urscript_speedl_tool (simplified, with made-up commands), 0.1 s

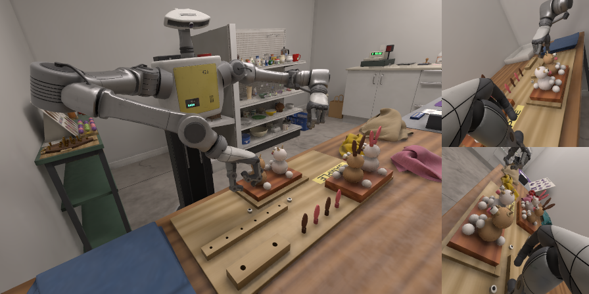R 45 349 501, 13 98 -13, 95 -9 30, 12, tips 16 31 122, 18 71 124, 7 47 80, -11 43 71. L 337 296 810, -21 97 -15, 18 18 97, 9, tips 17 -33 122, 18 -69 124, 7 -47 80, -11 -43 71. Base. Camera 441, -4 39 92, 100 9 0

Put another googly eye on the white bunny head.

right: speedl(in_tool([-0.007, -0.007, 0.099, 0.06, 0.25, 0.61]), a=5)
right: rq_move(226)
right: set_thumb([0.000, 0.000, 0.000])
right: set_index([0.000, 0.000, 0.000])
right: set_middle([0.000, 0.000, 0.000])
right: set_ring([0.000, 0.000, 0.000])
left: speedl(in_tool([0.000, 0.000, 0.000, 0.00, 0.00, 0.00]), a=5)
left: rq_move(234)
left: set_thumb([0.000, 0.000, 0.000])
left: set_index([0.000, 0.000, 0.000])
left: set_middle([0.000, 0.000, 0.000])
left: set_ring([0.000, 0.000, 0.000])
set_base([0.000, 0.000, 0.00])
